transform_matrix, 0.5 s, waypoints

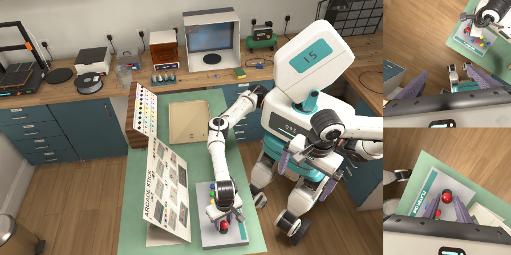R 568 3 916, 1 0 -100, 95 -30 0, 44. L 404 176 1224, 0 0 -100, 0 -100 0, 128. Base. Camera 924 288 1951, -45 -53 -72, -71 70 -7
right matrix: 0.297 0.955 0.005 0.568 0.955 -0.297 0.003 0.003 0.005 0.004 -1.000 0.916; gripper: 0.044
left matrix: 1.000 0.001 0.001 0.404 0.001 -1.000 -0.002 0.176 0.001 0.002 -1.000 1.224; gripper: 0.128
base: 0.000 0.000 0.000

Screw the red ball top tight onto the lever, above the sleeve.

right matrix: -0.691 0.723 0.004 0.569 0.723 0.691 0.001 0.003 -0.002 0.004 -1.000 0.916
